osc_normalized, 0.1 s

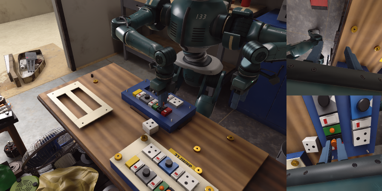R 455 81 97, 1 0 -100, -98 20 -1, 14. L 328 341 137, 0 0 -100, 98 -19 0, 56. Base. Camera 1070 424 672, -64 -46 -61, -58 81 0

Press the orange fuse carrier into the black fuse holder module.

[0.000, 0.000, -0.019, 0.000, 0.000, 0.000, 1.00, 0.000, 0.000, 0.000, 0.000, 0.000, 0.000, -0.01, 0.000, 0.000, 0.000]
